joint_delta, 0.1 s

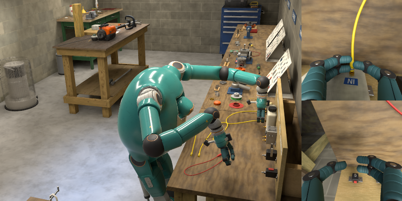R joints 37 78 -17 129 64 -91 -39, 437 -346 105, 42 -10 -90, 2 99 -10, 21, tips 0 -20 129, 12 18 130, -12 18 130. L joints 80 50 -57 81 83 -91 -45, 557 186 68, 4 -9 -100, 1 100 -9, 2, tips 0 11 128, 12 -8 130, -12 -9 130. Torso joints 471. Base. Camera 520 -1679 954, -30 88 -38, 95 31 -3

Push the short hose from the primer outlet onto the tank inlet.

R502498498497499500498501t500500500i500500500m500500500 L505491499478495504488498t500488492i500510494m500510494 B500500500
